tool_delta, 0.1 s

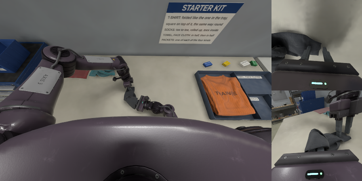R -40 667 250, -89 28 37, 40 6 91, 4. L -47 695 383, 20 98 -7, 0 7 100, 42. Base. Head 0 63. Camera 713, 0 89 45, 100 0 0

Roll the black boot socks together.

R500500500500500500498 L501500503496500500500 B500500500 E500500
